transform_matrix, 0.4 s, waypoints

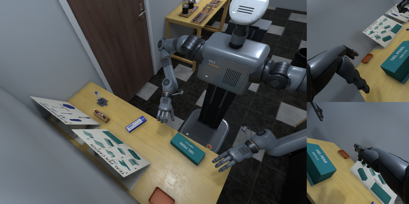R 417 -177 173, 46 18 -87, 81 32 50, 0, tips 67 95 80, 27 81 105, 6 85 111, -16 79 106. L 452 201 172, 45 -24 -86, -75 41 -51, 96, tips 17 13 122, 29 -106 123, 6 -107 125, -18 -107 121. Base. Camera 784 109 1021, -41 -41 -81, -59 80 -10
right matrix: -0.363 0.808 0.463 0.417 0.932 0.318 0.175 -0.177 -0.006 0.495 -0.869 0.173; gripper: 0.000; thumb: 0.067 0.095 0.080; index: 0.027 0.081 0.105; middle: 0.006 0.085 0.111; ring: -0.016 0.079 0.106
left matrix: -0.480 -0.755 0.447 0.452 -0.877 0.415 -0.242 0.201 -0.003 -0.508 -0.861 0.172; gripper: 0.096; thumb: 0.017 0.013 0.122; index: 0.029 -0.106 0.123; middle: 0.006 -0.107 0.125; ring: -0.018 -0.107 0.121
base: 0.000 0.000 0.000

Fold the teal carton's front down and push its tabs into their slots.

done
